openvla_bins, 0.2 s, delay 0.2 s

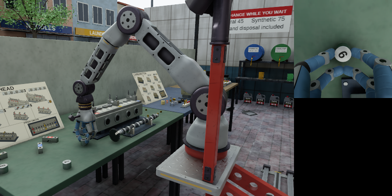R -294 197 1064, -1 98 20, -84 -11 53, 26, tips 18 -20 146, 18 21 146, -18 6 141, -18 -6 141. Base. Camera 441, 2 -98 -20

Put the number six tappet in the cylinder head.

129 86 122 128 128 128 22 128 128 128 128 128 128 128 128 128 128 128 128 128 128 128
